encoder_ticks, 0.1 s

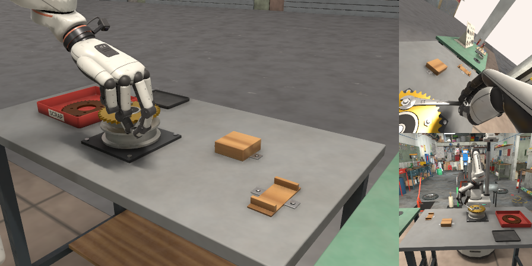R joints -6 -7 130 -70 72 92, 482 -110 97, 5 -10 -99, 21 -97 10, 8, tips 22 54 176, 34 81 179, 9 87 178, -14 61 79, -31 60 72. Torso joints 409. Base. Camera 18 -751 409, 66 64 -39, 69 -73 -1
1975,1971,3527,1246,2871,3095,8,22,54,176,34,81,179,9,87,178,-14,61,79,-31,60,72,409,0,0,2048

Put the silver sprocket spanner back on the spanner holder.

1970,1972,3525,1252,2884,3095,0,29,77,167,29,60,170,8,71,171,-15,62,79,-30,59,73,409,0,0,2048
